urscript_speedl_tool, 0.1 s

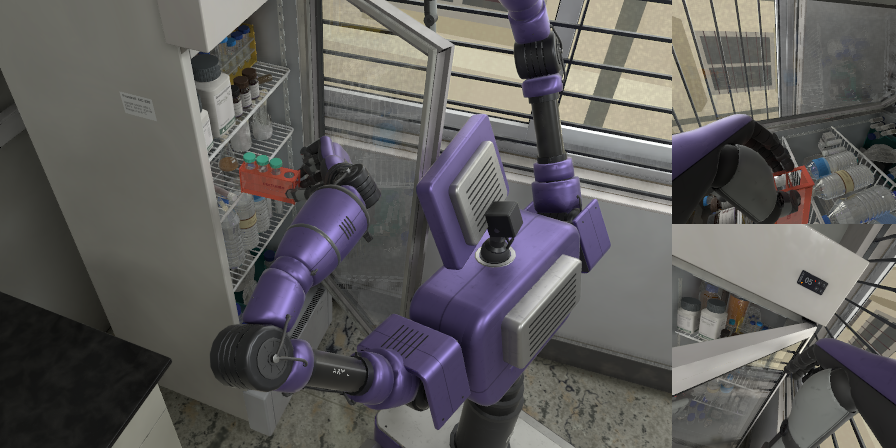R 159 753 1539, -20 98 -9, -82 -11 56, 168, tips 26 -19 216, 37 182 218, 7 183 219, -22 184 213, -49 181 180. L -106 1115 1285, -75 57 33, -40 0 -91, 40, tips 26 -50 217, 41 -112 218, 11 -120 219, -18 -75 98, -39 -73 89. Camera 1393, 0 70 71, 100 0 0

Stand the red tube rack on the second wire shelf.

speedl(in_tool([0.000, 0.000, 0.000, 0.00, 0.00, 0.00]), a=5) # right
rq_move(0) # right
set_thumb([0.000, 0.000, 0.000]) # right
set_index([0.000, 0.000, 0.000]) # right
set_middle([0.000, 0.000, 0.000]) # right
set_ring([0.000, 0.000, 0.000]) # right
set_little([0.000, 0.000, 0.000]) # right
speedl(in_tool([-0.050, -0.011, 0.091, 0.07, 0.00, 0.05]), a=5) # left
rq_move(217) # left
set_thumb([0.000, 0.000, 0.000]) # left
set_index([0.000, 0.000, 0.000]) # left
set_middle([0.000, 0.000, 0.000]) # left
set_ring([0.000, 0.000, 0.000]) # left
set_little([0.000, 0.000, 0.000]) # left
